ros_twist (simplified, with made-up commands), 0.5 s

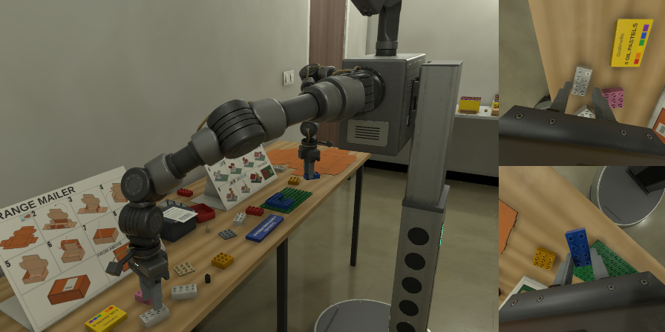R 363 -160 77, 0 0 -100, -76 65 0, 30. L 373 755 58, 0 0 -100, 96 -27 0, 40. Base. Camera -220 1250 633, 50 -80 -32, -85 -52 -3

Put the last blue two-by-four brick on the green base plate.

right_twist: {linear: {x: 0.027, y: 0.127, z: 0.017}, angular: {x: 0.01, y: -0.01, z: -0.70}}
right_gripper: {position: 0.000}
left_twist: {linear: {x: 0.000, y: 0.000, z: 0.000}, angular: {x: 0.00, y: 0.00, z: 0.00}}
left_gripper: {position: 0.040}
cmd_vel: {linear: {x: 0.000, y: 0.000}, angular: {z: 0.000}}
